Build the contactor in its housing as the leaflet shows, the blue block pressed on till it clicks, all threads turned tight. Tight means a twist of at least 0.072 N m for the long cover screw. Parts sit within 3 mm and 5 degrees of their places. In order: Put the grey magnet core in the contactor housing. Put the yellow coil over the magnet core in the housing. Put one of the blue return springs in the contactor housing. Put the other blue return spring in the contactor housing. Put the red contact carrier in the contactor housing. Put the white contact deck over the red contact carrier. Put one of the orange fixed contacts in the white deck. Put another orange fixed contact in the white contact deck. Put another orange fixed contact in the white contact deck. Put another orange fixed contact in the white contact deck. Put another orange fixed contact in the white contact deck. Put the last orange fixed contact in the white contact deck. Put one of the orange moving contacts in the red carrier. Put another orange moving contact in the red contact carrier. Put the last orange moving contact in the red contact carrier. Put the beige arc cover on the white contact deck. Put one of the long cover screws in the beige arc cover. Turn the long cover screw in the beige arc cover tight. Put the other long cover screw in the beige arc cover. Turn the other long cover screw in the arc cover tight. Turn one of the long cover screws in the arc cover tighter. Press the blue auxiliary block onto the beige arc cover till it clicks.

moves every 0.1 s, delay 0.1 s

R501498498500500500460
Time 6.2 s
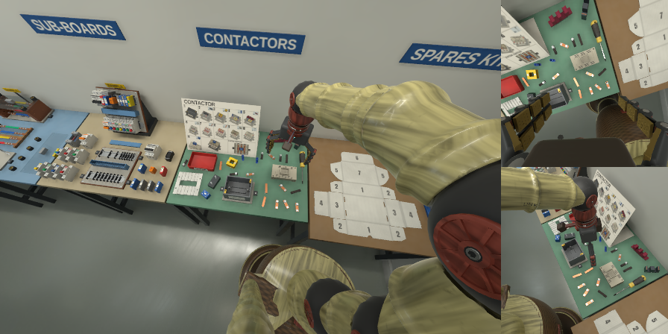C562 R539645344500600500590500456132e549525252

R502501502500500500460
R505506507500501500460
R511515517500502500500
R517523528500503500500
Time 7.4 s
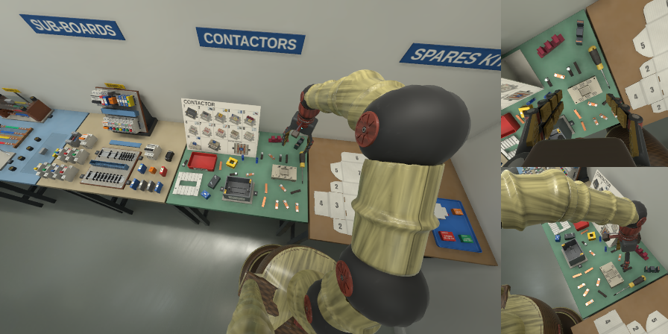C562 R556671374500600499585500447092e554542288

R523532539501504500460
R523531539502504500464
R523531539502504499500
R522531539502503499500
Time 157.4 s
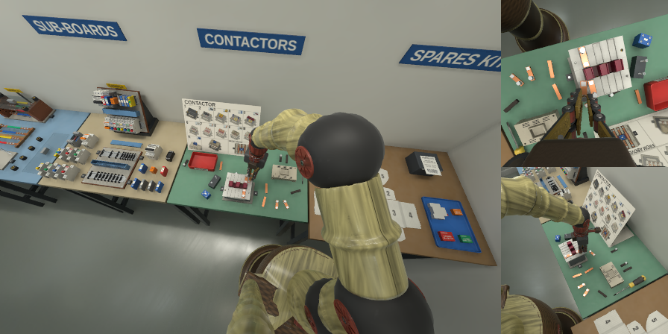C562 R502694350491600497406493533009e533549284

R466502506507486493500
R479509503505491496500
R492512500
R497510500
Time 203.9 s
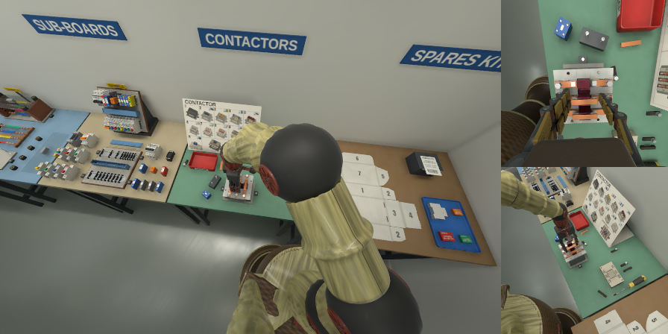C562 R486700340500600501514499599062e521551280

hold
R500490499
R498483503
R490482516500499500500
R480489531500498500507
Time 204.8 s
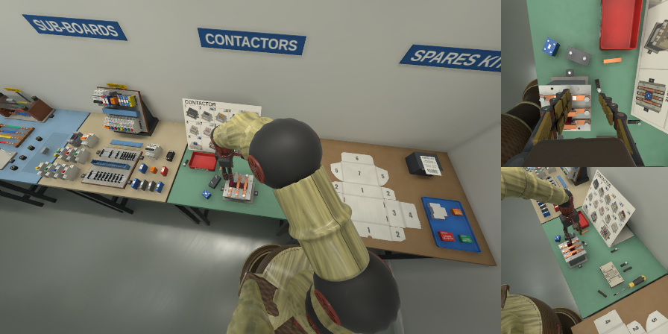C562 R476696356500600500510500599062e516556288

R474522541501497501500
R478530535501497501500
R484534526
R489532517
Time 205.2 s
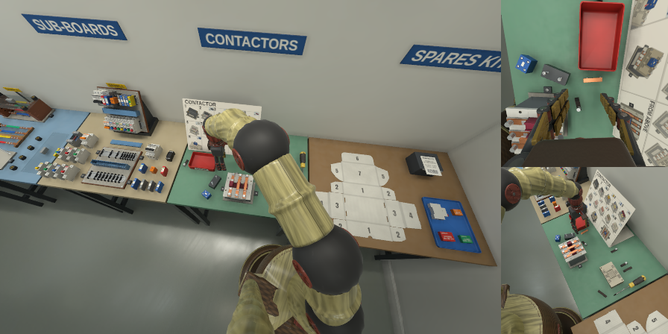C562 R465704373500600499505501600069e508571301

R495523508
R499514501
R501506498
hold
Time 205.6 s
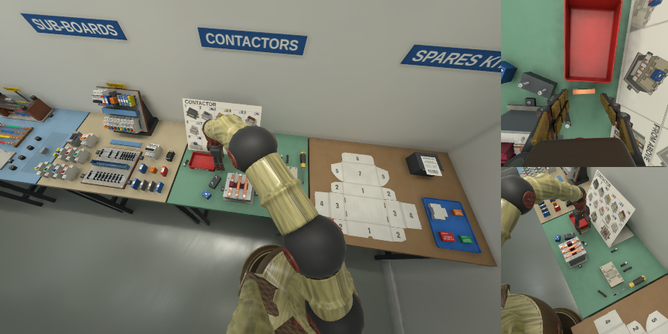C562 R463715377500600500505500600069e506581305

hold
hold
hold
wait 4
R501497499
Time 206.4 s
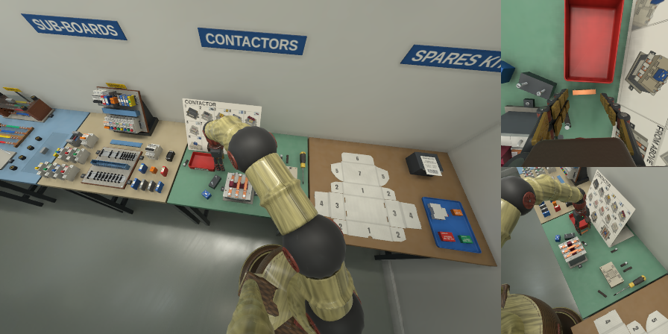C562 R463716378500600500505500600069e505581306

hold
hold
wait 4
R500505498
R500512498500499500500
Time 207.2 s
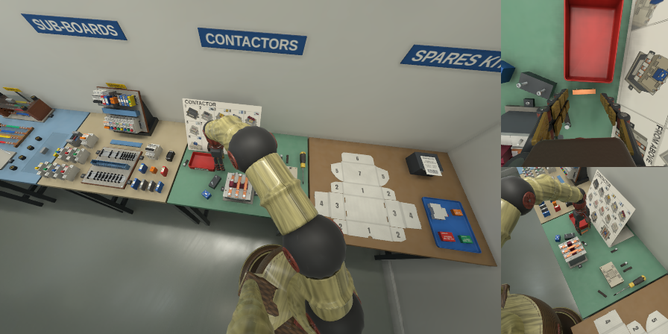C562 R463716378500600500505500600069e505581306

R500516498
R500512499
R500506499
R501501498501500500500
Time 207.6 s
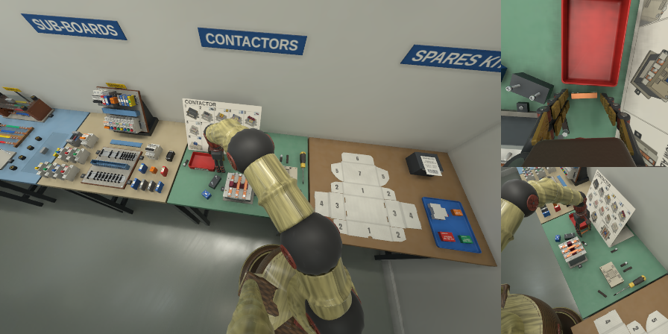C562 R462722377500600500504500600069e504585307

hold
R501497498500500500483
hold
hold
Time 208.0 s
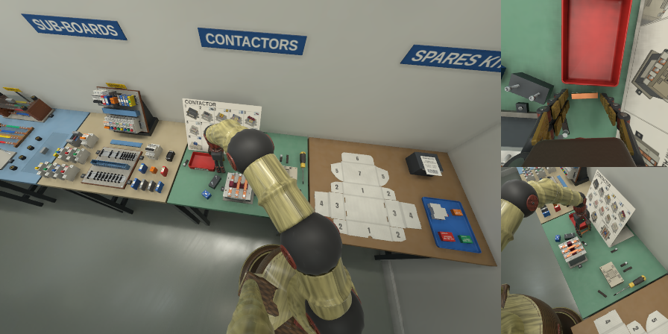C562 R462722377500600501504499600069e504585307

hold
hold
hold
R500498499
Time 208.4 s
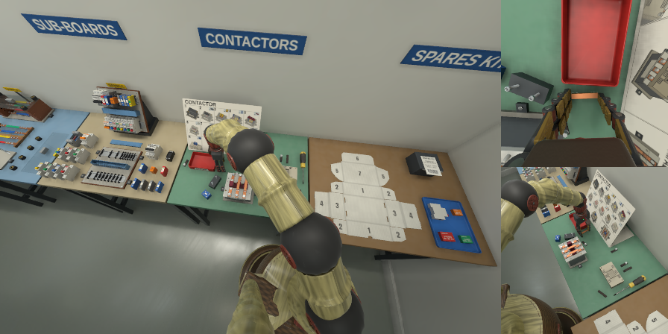C562 R463722377500600500504500600057e504585307

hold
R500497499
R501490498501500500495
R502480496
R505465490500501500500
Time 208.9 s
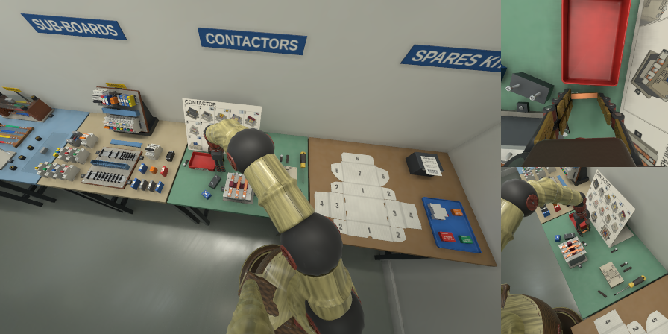C562 R463721377500600501504499600056e504585307

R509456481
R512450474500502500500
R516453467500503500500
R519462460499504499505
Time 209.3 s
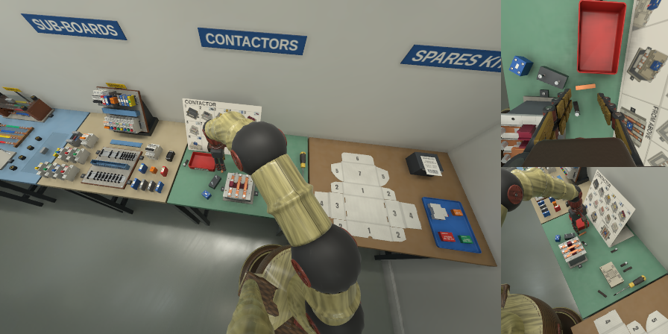C562 R466704370499600502506498600056e508571299

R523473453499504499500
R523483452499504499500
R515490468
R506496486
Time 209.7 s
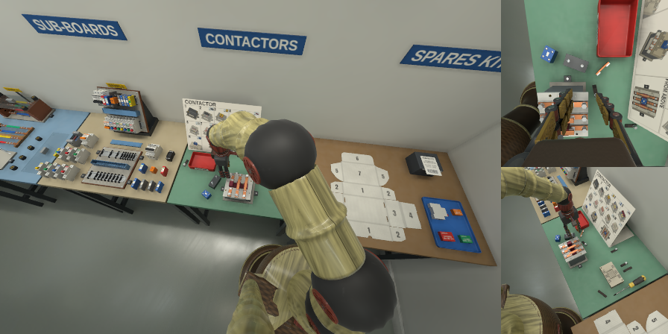C562 R474694353500600502511498599051e515555287

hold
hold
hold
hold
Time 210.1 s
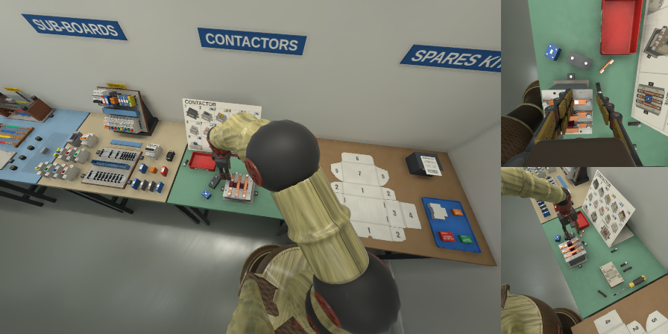C562 R475695352500600501511499599051e516554285

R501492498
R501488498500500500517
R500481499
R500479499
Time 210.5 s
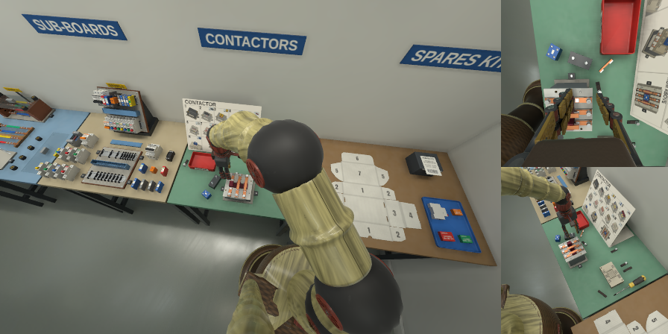C562 R475692352500600501511499599051e516553284

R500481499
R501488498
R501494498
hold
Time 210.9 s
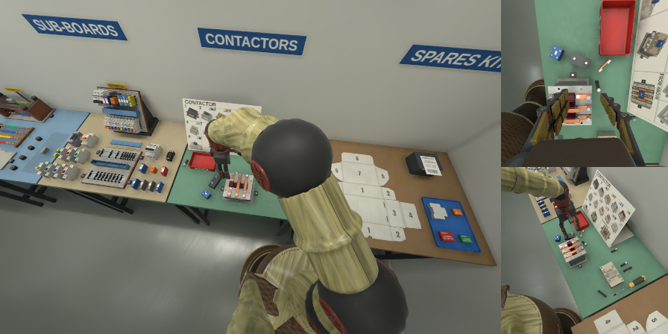C562 R475686352500600501511499599068e518550282

R500498499
hold
hold
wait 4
R497502504500495500497
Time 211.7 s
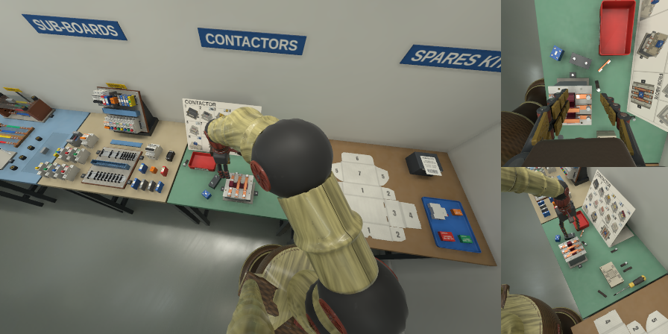C562 R475686352500600501511499599068e518550282

R492507510500489500500
R485516521500480500500
R478522529501473500500
R475526534501468501500
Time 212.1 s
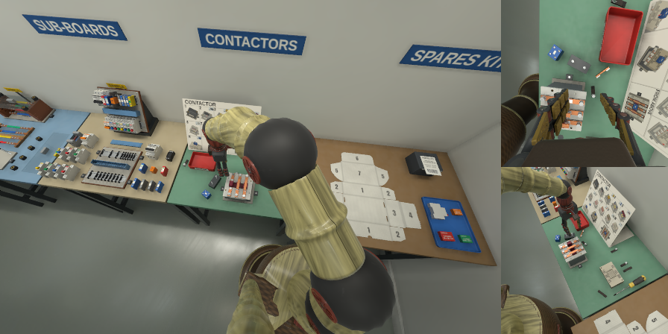C562 R471689357500600500497500600068e515554287

R476526532501468501500
R482525525501475501500
R487525516501483501500
R493525508501490501500
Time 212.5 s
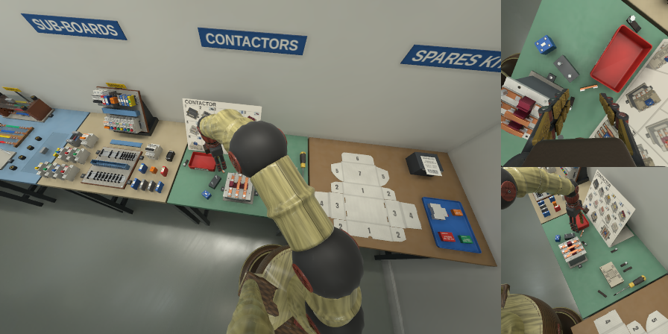C562 R462701370500600500455500589065e508567297

R497525503
R500519500
R501513499
hold
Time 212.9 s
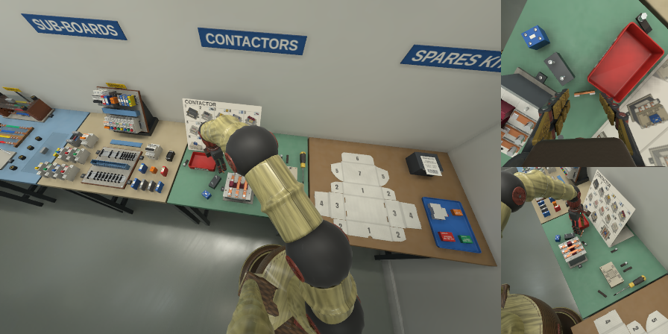C562 R460710371500600500449500586065e505575301

hold
R500498499
R500499499500499500500
hold
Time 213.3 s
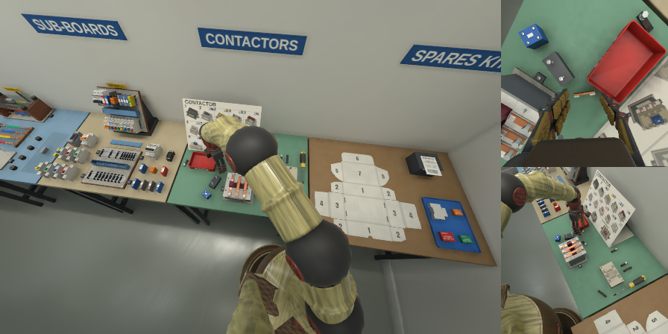C562 R460712372500600501450499586065e505576302

R501498499
hold
hold
hold
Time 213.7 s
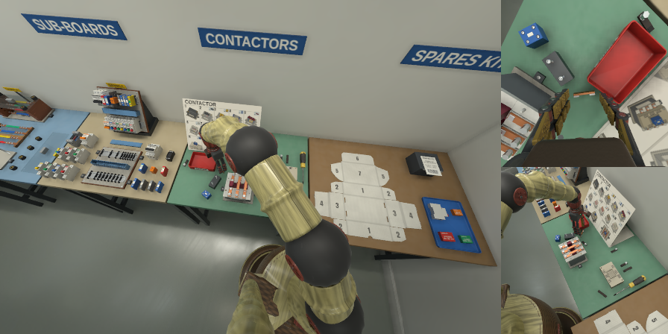C562 R460712372500600501449499586065e505576302

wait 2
R501498499500505500500
R502498499500511500500
R504498500500520500500
R505498501500528500500
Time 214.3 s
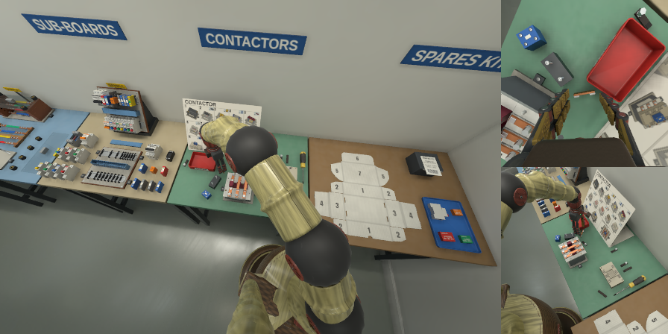C562 R461712372500600501455499589065e505576302

R506498502500534500500
R507498502500537500500
R507498501500537500500
R507498501500537500500
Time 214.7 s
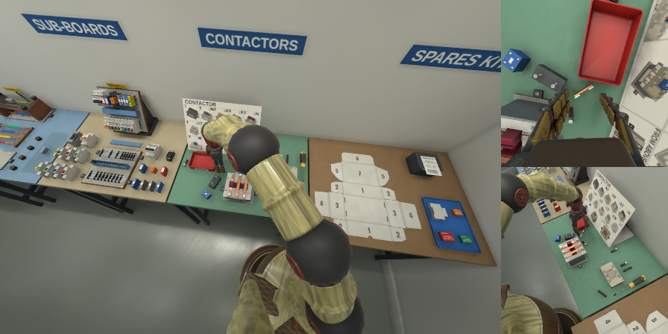C562 R463712373500600500497500600065e506576303

R506498502501537500500
R506499502501537500500
R506500502500536500500
R507501502500534500500
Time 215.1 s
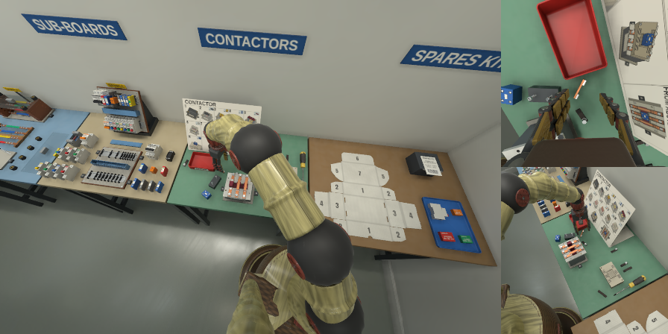C562 R465712374500600501547499588065e507576303

R506504502500529500500
R504507500500522500500
R502509499500512500500
R501508499
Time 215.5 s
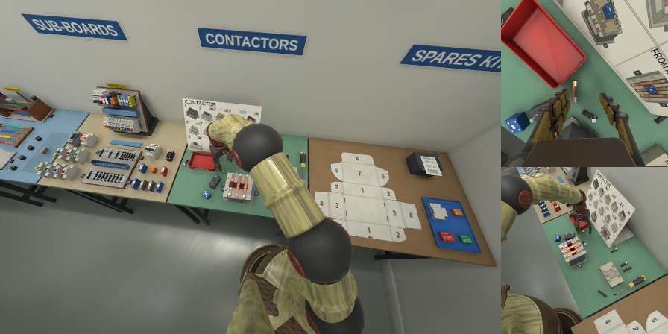C562 R467715375500600501578500562065e508578304

hold
R500500499
hold
hold
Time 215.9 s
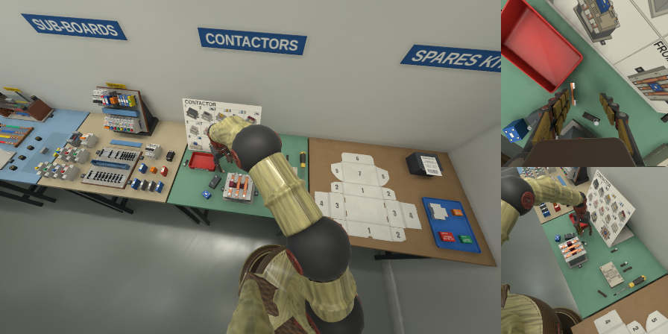C562 R467717375500600501580500559065e507579305

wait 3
R501503498
R501507498
R500510498
R500507499
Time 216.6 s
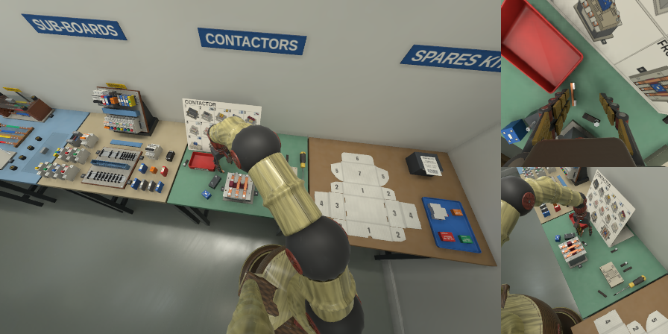C562 R467719375500600501580500560065e507580306

R501504499
R503499500
R504496501
R504495501
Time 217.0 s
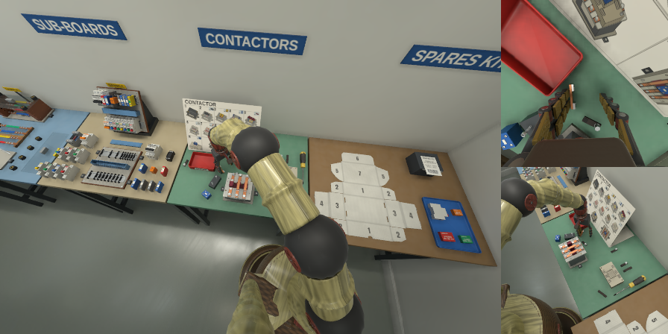C562 R468722375500600501580500560065e507582306

R504495501
R504496502
R504496502
R504496502
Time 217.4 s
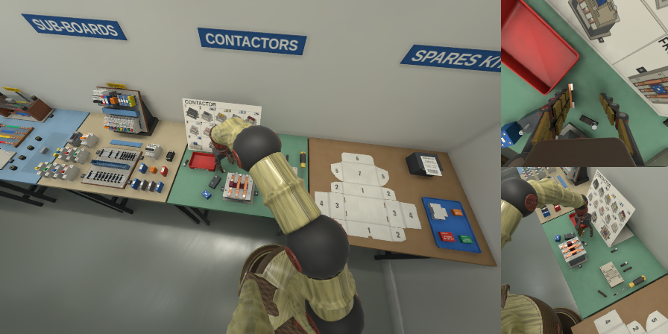C562 R469721376500600501580500560065e508581307

R504496501
R504496502
R504496501
R503494501
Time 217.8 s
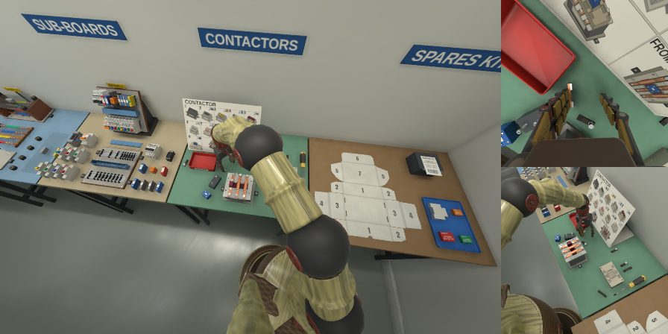C562 R470720377500600501580500560065e509581307

R501489499500497500500
R500486499500492500500
R498485497500481500500
R497488496500471500500
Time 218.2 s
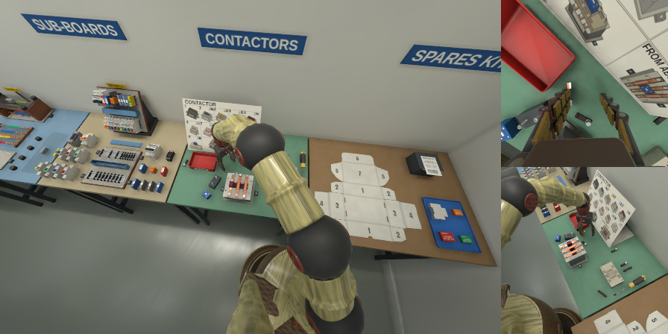C562 R471717378500600501578500563065e509579306

R496489496500464500500
R496491497500462500500
R496493497500461500500
R496494496500461500500
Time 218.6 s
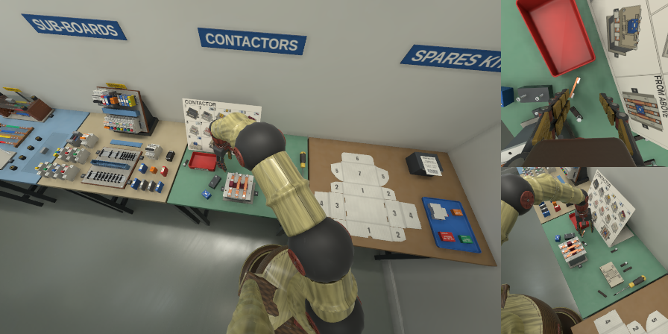C562 R469713377500600501542500591065e509577305

R496493496500461500500
R495493496500462500500
R495494496500462500500
R496496496500463500500
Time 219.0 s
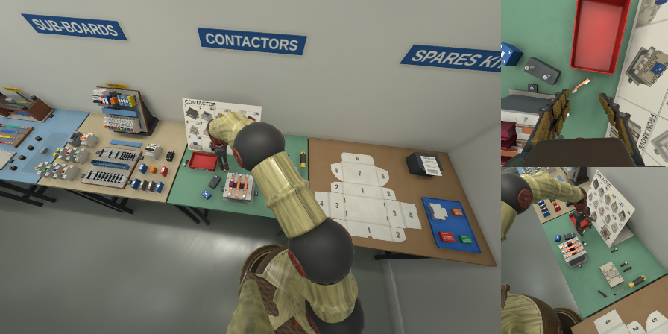C562 R467711376500600500489500599065e508576304

R497498496501468500500
R498501497501475500500
R499505497500484500500
R499506498500492500500
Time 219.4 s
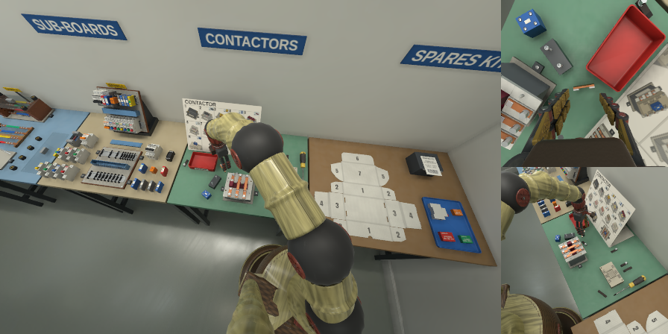C562 R466711375500600501447499585065e508576303

R500505498
hold
R501498499500500501500
hold
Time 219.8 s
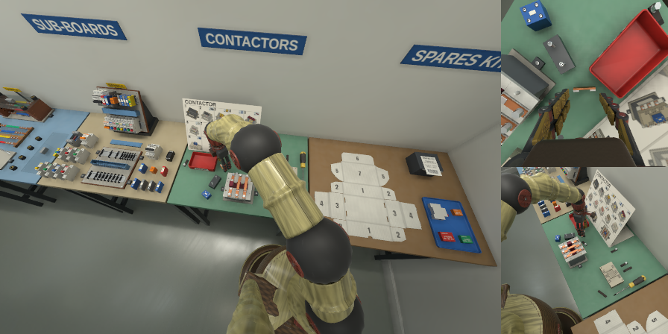C562 R466714375500600501441499581065e507577304

hold
hold
hold
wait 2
R500502498
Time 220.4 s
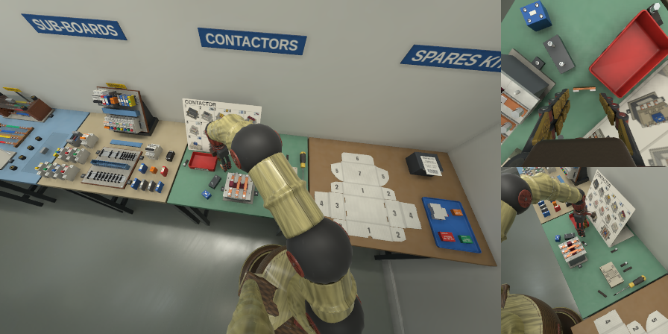C562 R466714375499600501441499581065e507577304

R499506498500499500500
R497511497
R497513497500498500500
R498513497
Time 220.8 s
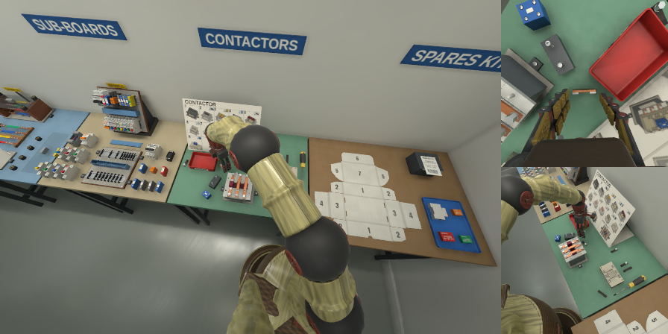C562 R464717375499600500440499580065e506579305

R500511498
R500507499501500500500
R501505499501500500485
hold
